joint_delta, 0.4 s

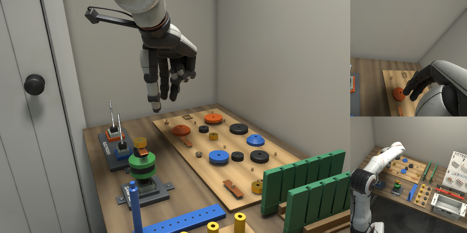R joints 25 8 105 25 57 -86, 610 -114 1005, 0 4 -100, 91 41 2, 58, tips 21 27 177, 34 107 178, 9 107 178, -14 57 94, -30 55 84. Torso joints 453. Camera 155 -610 1228, 65 66 -38, 69 -72 -5

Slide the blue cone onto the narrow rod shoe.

R570611408505532394485t500504500i500495500m500495500r500501500l500501500
